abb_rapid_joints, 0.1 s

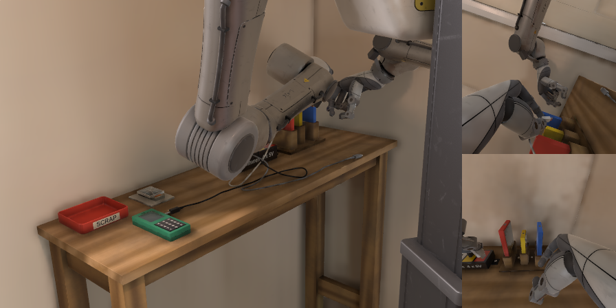R joints 30 18 -19 76 50 -57 12, 715 -125 87, -13 51 -85, 97 25 0, 12, tips 16 31 122, 18 71 124, 7 47 80, -11 44 71. L joints 18 11 -43 96 -7 -32 -8, 655 -30 161, 70 -6 -71, -37 82 -43, 0, tips 17 -43 133, 18 -59 134, 7 -48 68, -11 -46 60. Torso joints 835. Base. Camera -574 415 449, 93 -18 -31, -21 -98 -4
T_ROB_R: MoveAbsJ [29.9,17.5,-18.5,76.1,50.0,-56.7,12.4], vmax, fine, tool0;
T_ROB_R: g_MoveTo 11.9;
T_ROB_R: Set_thumb [16.5,31.0,121.9];
T_ROB_R: Set_index [17.8,71.0,123.9];
T_ROB_R: Set_middle [7.0,47.3,79.8];
T_ROB_R: Set_ring [-10.7,43.6,71.3];
T_ROB_L: MoveAbsJ [17.8,10.6,-42.5,96.3,-6.9,-32.2,-8.0], vmax, fine, tool0;
T_ROB_L: g_MoveTo 0.0;
T_ROB_L: Set_thumb [17.4,-42.6,132.6];
T_ROB_L: Set_index [18.3,-59.0,134.2];
T_ROB_L: Set_middle [7.0,-48.4,67.8];
T_ROB_L: Set_ring [-11.0,-46.3,60.5];
Set_torso [834.7];
Set_base [0.0,0.0,0.0];

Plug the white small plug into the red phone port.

T_ROB_R: MoveAbsJ [32.8,17.2,-21.3,72.0,42.6,-55.0,13.1], vmax, fine, tool0;
T_ROB_R: g_MoveTo 11.8;
T_ROB_R: Set_thumb [16.0,31.2,121.8];
T_ROB_R: Set_index [18.0,70.4,123.9];
T_ROB_R: Set_middle [6.9,47.0,79.4];
T_ROB_R: Set_ring [-10.7,43.6,70.8];
T_ROB_L: MoveAbsJ [25.6,12.4,-45.5,97.1,-3.9,-46.3,-5.0], vmax, fine, tool0;
T_ROB_L: Set_thumb [21.1,-74.3,115.9];
T_ROB_L: Set_index [24.1,-26.9,115.2];
T_ROB_L: Set_middle [6.9,-47.8,68.1];
T_ROB_L: Set_ring [-10.9,-45.5,61.0];
Set_base [0.0,0.1,0.0];
